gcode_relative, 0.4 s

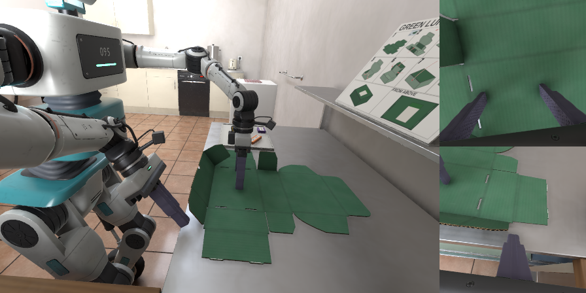R 388 -205 27, 59 -1 -80, -2 -100 0, 0. L 533 37 15, 1 0 -100, -1 -100 0, 105. Camera 479 -612 398, -2 92 -39, 100 5 5

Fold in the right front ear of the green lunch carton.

T1 G91 G1 X-3.0 Y17.8 Z-2.3 A0.0 B0.0 C0.0 S0.4
T2 G91 G1 X0.0 Y-0.1 Z0.0 A0.0 B0.0 C0.0 S105.0
